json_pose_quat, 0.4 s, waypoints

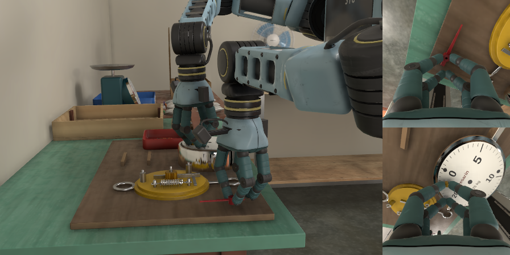R 400 -96 76, -4 -2 -100, -90 -44 5, 3, tips 19 -8 131, 19 11 132, -19 6 130, -19 -6 130. L 342 130 36, 0 0 -100, 42 -91 0, 8, tips 19 12 130, 19 -12 130, -19 -7 131, -19 4 131. Base. Camera 472 781 290, -7 -98 -21, -100 7 -2
{"right": {"position": [0.400, -0.096, 0.076], "rotation": [0.022, 0.849, -0.528, -0.013], "gripper": 0.003, "thumb": [0.019, -0.008, 0.131], "index": [0.019, 0.011, 0.132], "middle": [-0.019, 0.006, 0.130], "ring": [-0.019, -0.006, 0.130]}, "left": {"position": [0.342, 0.130, 0.036], "rotation": [0.001, 0.976, 0.216, 0.001], "gripper": 0.008, "thumb": [0.019, 0.012, 0.130], "index": [0.019, -0.012, 0.130], "middle": [-0.019, -0.007, 0.131], "ring": [-0.019, 0.004, 0.131]}, "base": [0.000, 0.000, 0.000]}

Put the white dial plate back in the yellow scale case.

{"right": {"position": [0.400, -0.096, 0.094], "rotation": [0.030, 0.848, -0.528, -0.019], "gripper": 0.000, "thumb": [0.019, 0.000, 0.127], "index": [0.019, -0.004, 0.124], "middle": [-0.019, -0.005, 0.125], "ring": [-0.019, 0.005, 0.125]}, "left": {"rotation": [0.002, 0.976, 0.216, 0.001], "gripper": 0.000, "thumb": [0.019, 0.004, 0.128], "index": [0.020, 0.000, 0.125], "middle": [-0.019, 0.005, 0.124], "ring": [-0.019, -0.009, 0.124]}}
